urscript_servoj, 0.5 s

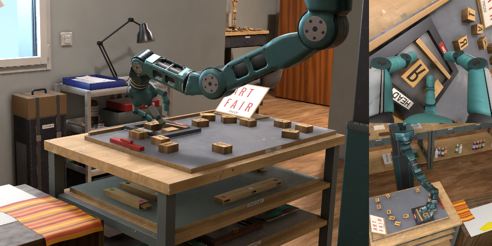R joints -10 55 50 -24 -72 150, 696 -36 925, 0 -66 -75, -89 -34 30, 58, tips 0 -37 152, 32 19 152, -32 18 153. Torso joints 620. Base. Camera -729 1383 1347, 66 -72 -22, -73 -68 3
servoj([-0.1663, 0.9546, 0.8734, -0.4109, -1.2593, 2.6214])
rq_move(155)
set_thumb([0.000, -0.037, 0.152])
set_index([0.032, 0.019, 0.152])
set_middle([-0.032, 0.018, 0.153])
set_torso([0.620])
set_base([0.000, 0.000, 0.0000])

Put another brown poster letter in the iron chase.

servoj([-0.0509, 0.8797, 1.1459, -0.1984, -1.3721, 2.2764])
rq_move(136)
set_thumb([0.000, -0.043, 0.152])
set_index([0.037, 0.021, 0.152])
set_middle([-0.037, 0.022, 0.152])
set_base([0.000, 0.000, 0.0001])
